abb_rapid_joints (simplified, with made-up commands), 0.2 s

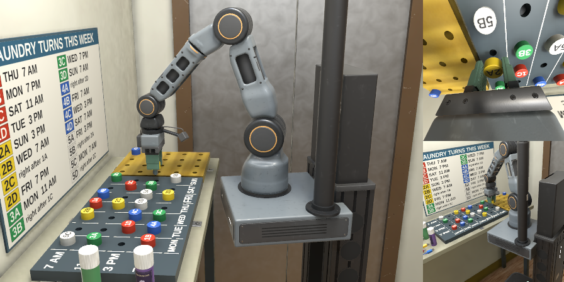R joints 19 11 128 0 42 -9, 386 -114 81, 0 0 -100, 19 98 0, 32. Torso joints 540. Base. Camera 328 1158 540, -9 -95 -29, -99 10 -2
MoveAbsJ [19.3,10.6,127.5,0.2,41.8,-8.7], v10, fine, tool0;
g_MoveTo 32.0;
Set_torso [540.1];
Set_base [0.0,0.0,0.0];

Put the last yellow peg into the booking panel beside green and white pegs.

MoveAbsJ [19.5,11.4,127.7,0.2,40.8,-8.8], v30, fine, tool0;
g_MoveTo 22.1;
